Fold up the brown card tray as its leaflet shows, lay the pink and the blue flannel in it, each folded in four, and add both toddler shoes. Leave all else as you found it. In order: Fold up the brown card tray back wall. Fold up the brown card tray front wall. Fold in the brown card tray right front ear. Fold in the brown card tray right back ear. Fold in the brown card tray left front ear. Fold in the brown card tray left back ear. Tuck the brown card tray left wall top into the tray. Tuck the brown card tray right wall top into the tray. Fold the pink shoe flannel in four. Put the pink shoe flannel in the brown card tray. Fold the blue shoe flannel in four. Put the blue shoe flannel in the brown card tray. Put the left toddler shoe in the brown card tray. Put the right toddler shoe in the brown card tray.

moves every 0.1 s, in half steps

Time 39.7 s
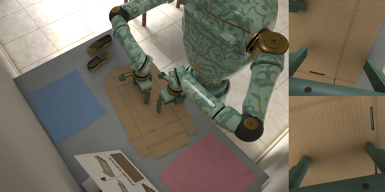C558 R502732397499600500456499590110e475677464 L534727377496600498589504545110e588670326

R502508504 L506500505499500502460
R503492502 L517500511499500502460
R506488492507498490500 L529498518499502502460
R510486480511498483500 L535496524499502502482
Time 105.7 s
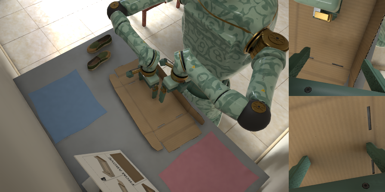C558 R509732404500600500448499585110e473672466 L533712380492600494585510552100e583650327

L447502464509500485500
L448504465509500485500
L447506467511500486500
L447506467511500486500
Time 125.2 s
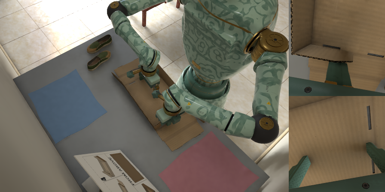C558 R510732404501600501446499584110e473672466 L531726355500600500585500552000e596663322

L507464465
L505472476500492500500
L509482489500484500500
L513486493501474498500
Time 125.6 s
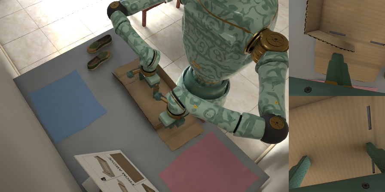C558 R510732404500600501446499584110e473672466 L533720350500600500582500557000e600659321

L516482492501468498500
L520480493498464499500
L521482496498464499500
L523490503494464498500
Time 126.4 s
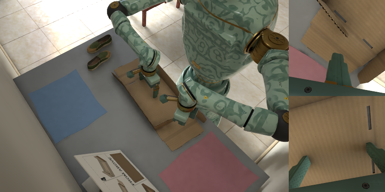C558 R510732404500600501446499584110e473672466 L543715351502600492544506589000e605651320

L529500515488466496500
L529498515489466494500
L529500515489466494500
L529500515488464496500
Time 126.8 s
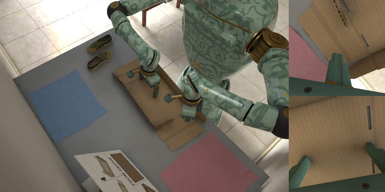C558 R510732404500600501446499584110e473672466 L550714355508598484521514597000e604647321

L529500515490464497500
L531498516490466497500
L529500518488466496500
L531502522491466495500
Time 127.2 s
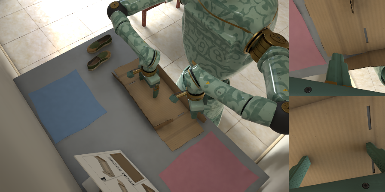C558 R510732404500600501446499584110e473672466 L557714358515597478496522597000e601642322

L533504523492466497500
L535504524491464498500
L533504526491464498500
L533504526491464498500
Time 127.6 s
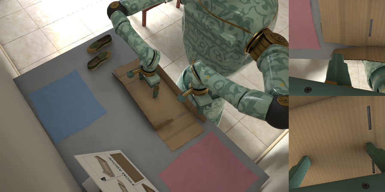C558 R510732404500600501446499584110e473672466 L564715363521595477471529591000e597637324

L535504524493466500500
L527502518494472498500
L517502513497480498500
L508502506498490499500
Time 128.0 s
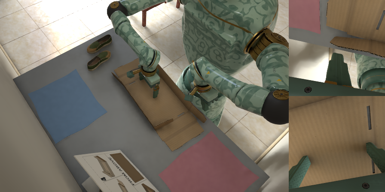C558 R510732404500600501446499584110e473672466 L571715368527594477453534582000e594634326

L503502502500496500500
hold
hold
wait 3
L497500500
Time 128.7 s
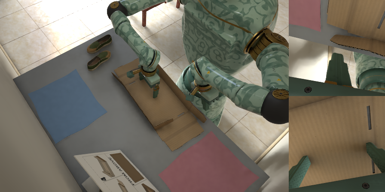C558 R510732404500600501446499584110e473672466 L571715368527594477452534581000e594634326

hold
hold
hold
L498522499
L500544500
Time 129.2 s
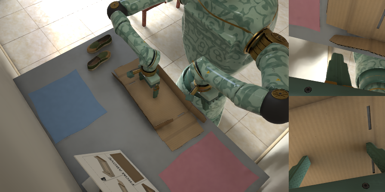C558 R510732404500600501446499584110e473672466 L571717368527594477452534581000e593635326

L500552500498500503500
L500548500495500506500
L498540499495500506500
L496526495497500508500
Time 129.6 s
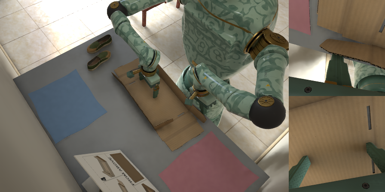C558 R510732404500600501446499584110e473672466 L571727369524594475451534580000e589642325

L489512484502500514500e534522486
L481504475507500518500
L476500472513500515500
L472498474516500512500
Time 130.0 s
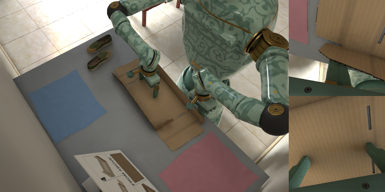C558 R510732404500600501446500584110e473672466 L568728365514597479448525581000e599646322

L471498478516500512500
L469498481516500512500
L467498484516500512500
L466498489515500509500
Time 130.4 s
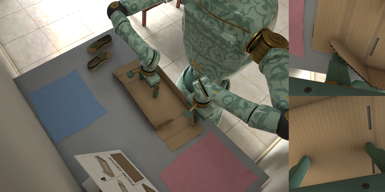C558 R510732404500600501446499584110e473672466 L562728361506599491446511584000e609649320

L465498493515500509500
L465498496517500511500
L466498499516500512500
L465500503514498511500
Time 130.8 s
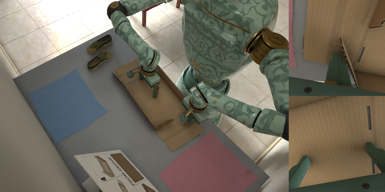C558 R510732404500600501446499584110e473672466 L555727360499600503446497584000e613652319

L466500509510500507500
L467498513505500504500
L471498515
L473498519
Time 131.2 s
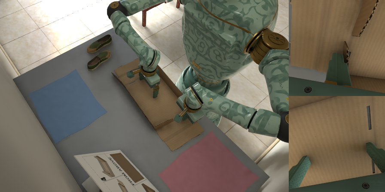C558 R510732404500600501446499584110e473672466 L548727363496600507446492584000e609652320

L476498522
L477498523
L479500524
L482500527
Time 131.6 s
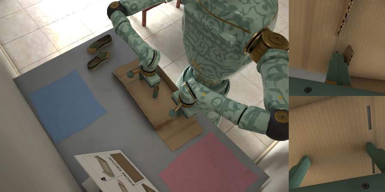C558 R510732404500600501446499584110e473672466 L543727368496600507446492584000e601652321

L485500529
L490500530
L494502531
L497502530
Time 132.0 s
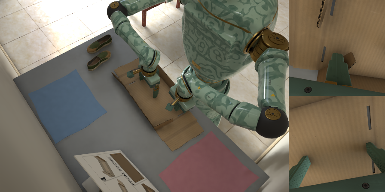C558 R510732404500600501446499584110e473672466 L541726375495600507446492584000e595651322

L501500531
L504500528
L502500517
hold
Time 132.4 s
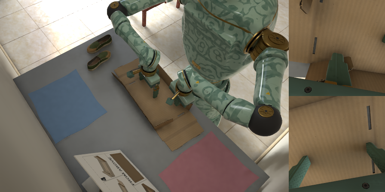C558 R510732404500600501446499584110e473672466 L542726380495600507446492584000e591651324

hold
L498502499
hold
hold
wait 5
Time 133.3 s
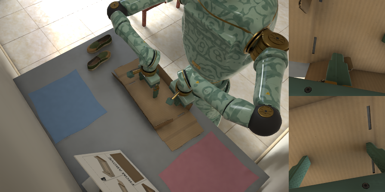C558 R510732404500600501446499584110e473672466 L542726380495600507446491584000e591651324

L494502495
L489502489
L482502484
L479502481
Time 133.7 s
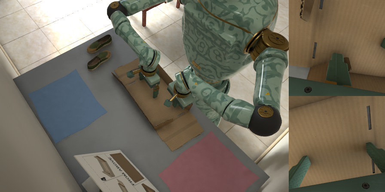C558 R510732404500600501446499584110e473672466 L539727378495600507446491584000e591651324

L475504481
L473504482498500499500
L472502484495500496500
L470502487494500495500
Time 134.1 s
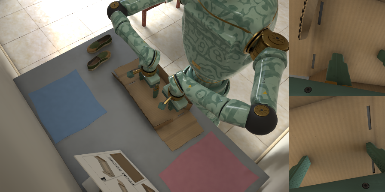C558 R510732404500600501446499584110e473672466 L534727375497600505446494584000e588651325

L470502490494500495500
L472502491494500495500
L476506499495500496500
L481508508496500499500
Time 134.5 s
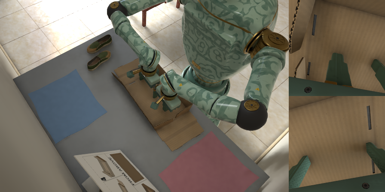C558 R510732404500600501446499584110e473672466 L528728374500600501446499584000e582650328

L486508512
L491506511500500500500
L495504506
hold
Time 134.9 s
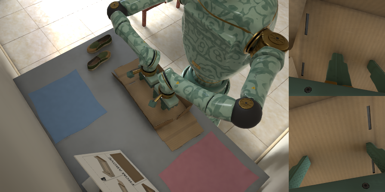C558 R510732404500600501446499584110e473672466 L527729376500600500446500584000e579651329

hold
L498508499500500500540
L498512499500500500540
L498510499500500500540
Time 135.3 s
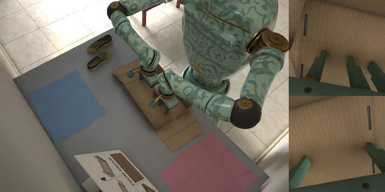C558 R510732404500600501446499584110e473672466 L527730376500600500446500584051e578652329

L498504499500500500540
hold
hold
L500502500
L500508500
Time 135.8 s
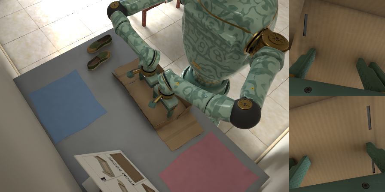C558 R510732404500600501446499584110e473672466 L527731376500600500446500584080e578652330

L498516499
L498520499
L498522499
R496524502
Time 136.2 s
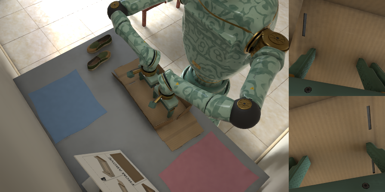C558 R510732404500600501446499584110e473672466 L527732376500600500446500584080e578653330

hold
L498520499
L498518499
hold
L498516499
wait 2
R496522502
R494518501 L497514498
R493514500 L495512496
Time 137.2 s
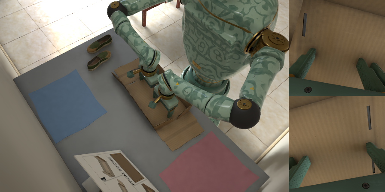C558 R510732404501600501446499584110e473672466 L527732376500600500446500584080e578653330

R490514497 L492512494
R485512493503502502500 L489510491500498500500
R485512491 L487510490
R483512489504500501500 L487512487502498501500
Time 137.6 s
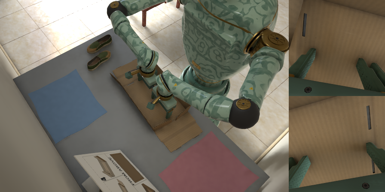C558 R508732403500600501446499584110e473671466 L525732375500600500445500584080e578653330

R481512488 L487512487
R481514488503500502500 L487512487500496500500
R479514489502500501500 L484512488
R479514489502500501500 L484512488
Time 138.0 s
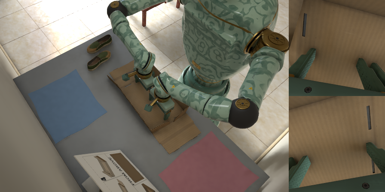C558 R505732401501600501444499583110e473671465 L522732373500600500444500583080e577653330

R480514487503500502500 L484512485500496500500
R480514487 L485512486
R481514488502500501500 L487512487
R483514489 L489512489500498500500
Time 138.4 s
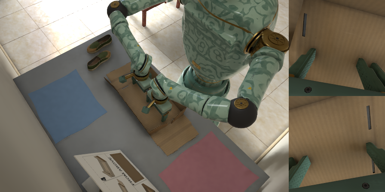C558 R502732398501600501443499582109e473670464 L520732371500600500442500582080e576653331

R486514492503500502500 L490514490
R488512493 L492514491500498500500
R491514495 L495512494
L495512494
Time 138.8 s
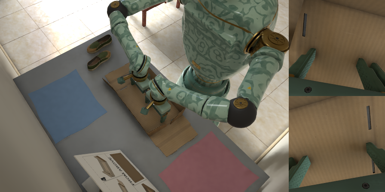C558 R500732397500600501442499582110e474670463 L519732370500600500442500581080e576653331

hold
hold
hold
L498514496
L498516496
L500518497
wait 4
R494504501500500500500
R494494501498500499500
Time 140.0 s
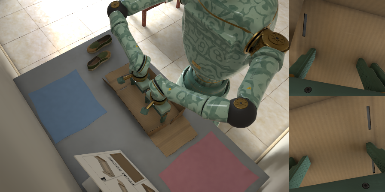C558 R500732397501600501442500582109e474670464 L519732370500600500442500581080e576654331

R494484501
R497478500
R499484502 L498516496
hold
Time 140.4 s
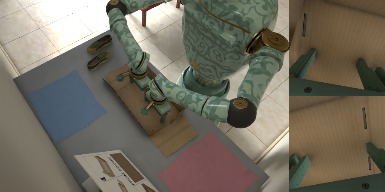C558 R500729398501600500442500582110e473667465 L519732370500600500442500581080e576653331

R498500499
L500516497
hold
hold
R497502498
